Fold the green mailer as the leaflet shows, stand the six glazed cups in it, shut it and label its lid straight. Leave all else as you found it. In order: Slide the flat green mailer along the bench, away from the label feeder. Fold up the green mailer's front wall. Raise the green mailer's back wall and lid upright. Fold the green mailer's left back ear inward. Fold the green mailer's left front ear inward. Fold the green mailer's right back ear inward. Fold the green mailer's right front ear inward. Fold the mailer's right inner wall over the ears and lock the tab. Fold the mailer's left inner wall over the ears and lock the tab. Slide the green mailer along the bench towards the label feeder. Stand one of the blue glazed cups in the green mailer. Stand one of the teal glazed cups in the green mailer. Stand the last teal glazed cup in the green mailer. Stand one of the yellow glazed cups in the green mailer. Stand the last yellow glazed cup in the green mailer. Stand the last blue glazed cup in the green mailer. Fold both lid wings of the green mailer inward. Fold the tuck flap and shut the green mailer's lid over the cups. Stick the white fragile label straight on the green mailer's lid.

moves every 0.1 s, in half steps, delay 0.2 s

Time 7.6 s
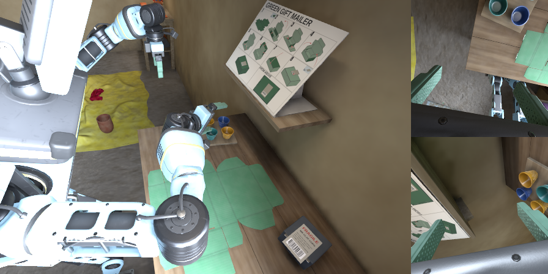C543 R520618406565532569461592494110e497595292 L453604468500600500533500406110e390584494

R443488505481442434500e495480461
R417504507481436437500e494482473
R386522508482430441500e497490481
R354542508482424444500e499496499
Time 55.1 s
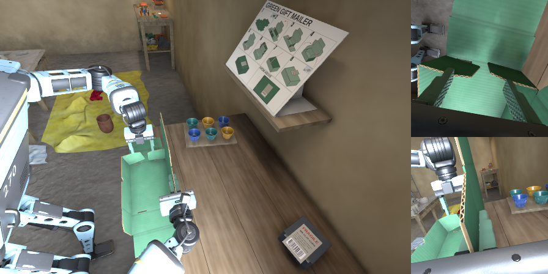C543 R480652360471500596596499529002e448632252 L440673408500600500596500529076e387616464

L501524480e512506489
R500508500500502500538 L501524475
L500524482
hold
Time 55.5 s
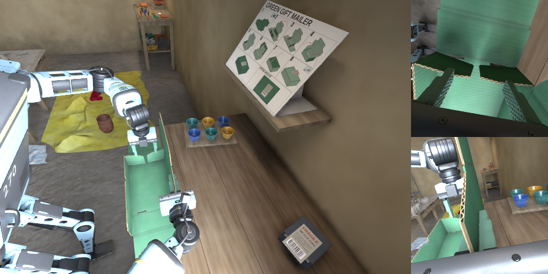C543 R480652361471500596596499529002e448632252 L444675406501600500596499529075e390617462

hold
hold
hold
R508500500499500501506
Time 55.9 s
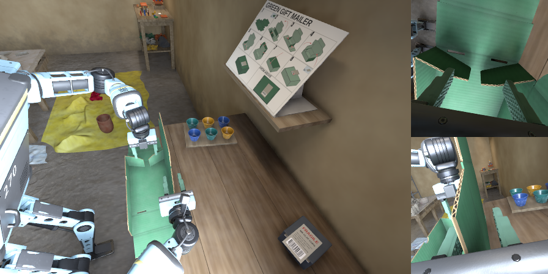C543 R480653360471500596596500529040e448633252 L445676404501600500596499530075e391617461

R538506506494500500500
R569510514489498497506
R582514510485498495500
R581514495483498493500e528470561
R568514456486500491500e517470522
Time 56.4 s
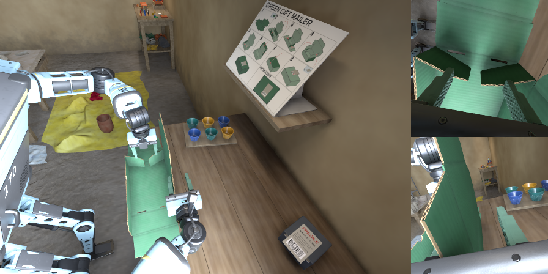C543 R487654361471504596596500529052e451631258 L445676404502600500596498530076e391617461

R550512421485500486500
R529516410480500480500
R510518418477498475500
R500518431476494473500
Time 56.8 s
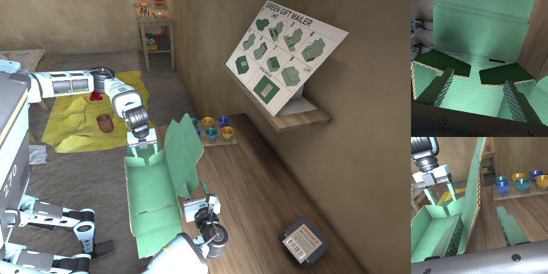C543 R500656354470516594595497531052e455625263 L445675405503600500595497530076e391617461

R495516440476494476503
R496508463484496485500
R499504487
R501502501499500499500
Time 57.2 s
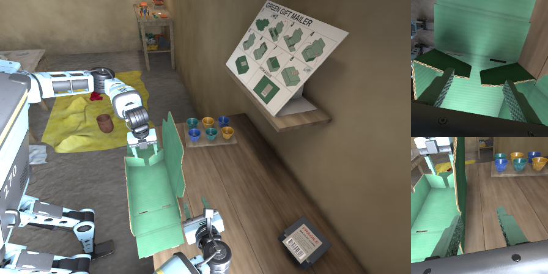C543 R501660338472537589593486535053e453619251 L445675404502600500596498529075e391617461

hold
hold
hold
hold
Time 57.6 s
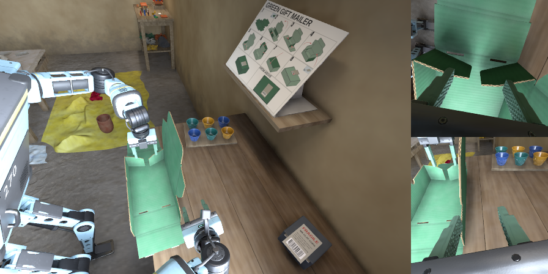C543 R501660336473541587592484536055e453618250 L445675404502600500596498529075e391617461

hold
R501502501
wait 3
R501522499489494491482
R502542496478490482466 L491524502
R502550496473488479500
R496554498473488479474
R484564512474488477500e508490515
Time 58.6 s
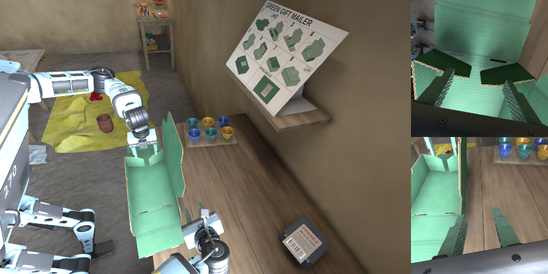C543 R501664336473549583589481540032e453617251 L445675404502600500596498529075e391617461

R469574525476488479493e506496516
R459562532485492484500e503502506
R452542530494496487500
R447528513502496482500
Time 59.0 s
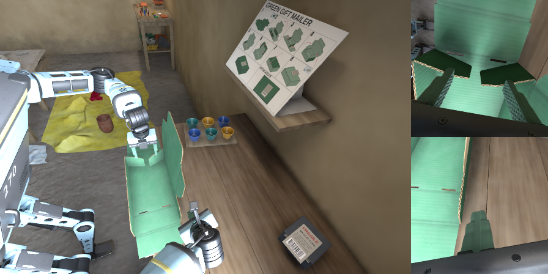C543 R497678338475568569582476552000e455616254 L445675404502600500596498529075e391617461

R444520497509492474500
R444518491506492471500
R446520497500492470500
R456510510492492470500
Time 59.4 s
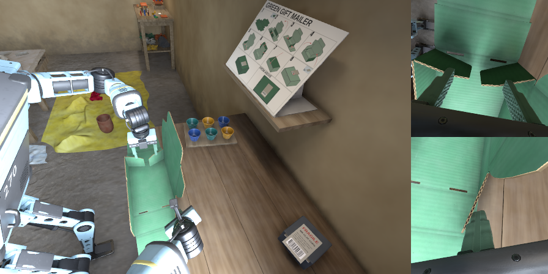C543 R486684341483571569575464555000e452616248 L445675404502600500596498529075e391617461

R464506519485492471500
R470504527480492472500
R472504528477492472500
R476502530477492472500
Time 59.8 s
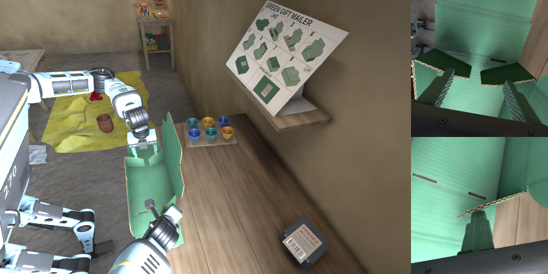C543 R476687343495576564562452562000e452611245 L445675404502600500596498529075e391617461

R484502533477494472500e521472554
R491502538477494472500e519488561
R498502542477494472500e518494568
R506502546477494472500e517494579
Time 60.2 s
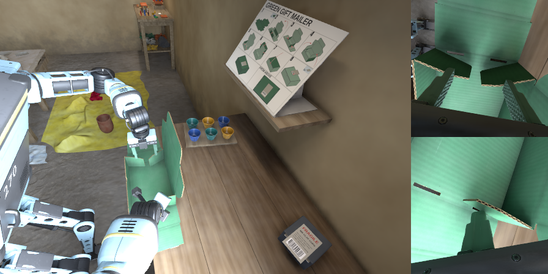C543 R471687349509585551548451573000e457602255 L445675404502600500596498529075e391617461

R514500549476494473500e514494584
R521500551474496475500e509492591
R524498551476496476500e504490591
R517500533487498485500e501494558
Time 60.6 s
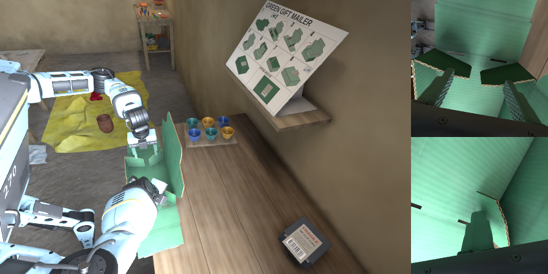C543 R472688358525590537535456583000e461601271 L445675404502600500596498529075e391617461

R502500509495498494500
R472500477496492501500
R440498451493488504500
R433498437493484504500
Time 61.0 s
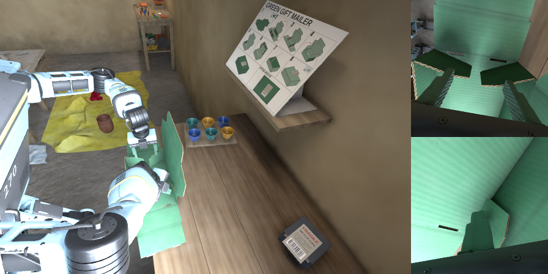C543 R475687365535590527528463588000e461599284 L445675404502600500595498530075e391617461

R443498430493482504500
R463500417491482505500e494476436
R481502407491482505500e488486414
R491500403491482505500e479502398
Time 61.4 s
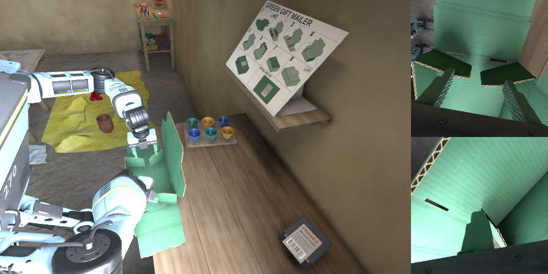C543 R462686353530592526519468593000e461597274 L445675404502600500596498530075e391617461

R491502403491480505500e471512392
R492500405491480505500e461518393
R487502407490480504500e456516400
R466502423487482501500e464512430
